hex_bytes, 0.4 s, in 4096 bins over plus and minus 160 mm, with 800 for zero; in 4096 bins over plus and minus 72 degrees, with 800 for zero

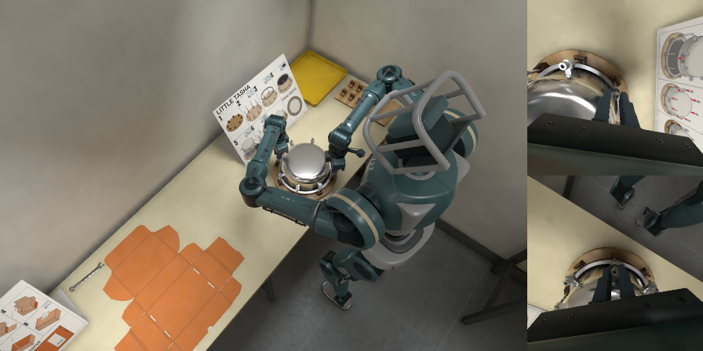R 203 1273 723, 0 100 0, 4 0 -100, 13. L -22 1274 798, 0 100 0, -41 0 91, 16. Base. Camera 1381, -6 88 48, 100 6 0

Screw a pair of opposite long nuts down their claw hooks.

8007FD80C800800800FF28017F781A800800800FF3800800800
